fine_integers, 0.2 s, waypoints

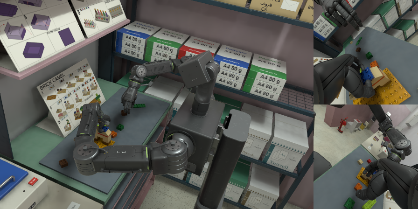R 421 -163 184, 0 0 -100, -2 100 0, 43, tips 12 11 104, 20 67 105, 5 68 105, -8 34 55, -18 33 50. L 494 -30 104, 0 0 -100, -2 100 0, 16, tips 14 -20 90, 15 -60 91, 5 -37 55, -8 -35 50, -18 -34 45. Base. Camera -49 920 1024, 24 -80 -56, -92 -38 14
42124,-16293,18378,315,-31392,-32,4338,1229,1135,10428,1997,6710,10517,498,6758,10519,-839,3418,5532,-1812,3301,4996,49362,-3048,10393,-239,31402,6,1592,1430,-1981,9007,1455,-5984,9117,500,-3682,5541,-821,-3499,4953,-1803,-3368,4531,0,0,0

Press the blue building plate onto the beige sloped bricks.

42152,-16296,18371,316,-31390,-18,4371,1216,1147,10428,1992,6798,10516,585,6725,10536,-841,3421,5547,-1793,3301,4999,49378,-3041,10211,-249,31412,7,1462,1430,-1981,9107,1455,-5884,9117,496,-3683,5620,-825,-3509,4926,-1778,-3370,4590,1,7,1
